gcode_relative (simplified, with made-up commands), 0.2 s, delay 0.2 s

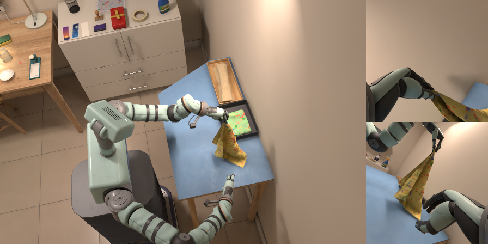R 541 -145 100, 12 57 -81, 57 63 53, 30, tips 13 19 104, 18 61 105, 3 62 105. L 573 52 327, 40 -8 -91, -89 18 -41, 0, tips 11 -34 106, 18 -44 106, 3 -41 106. Base. Camera 357 -707 1616, 2 53 -85, 98 -18 -9

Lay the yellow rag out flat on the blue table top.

T1 G91 G1 X2.1 Y2.3 Z2.3 A2.9 B6.2 C1.2 S30.8
T2 G91 G1 X-0.4 Y-0.1 Z4.1
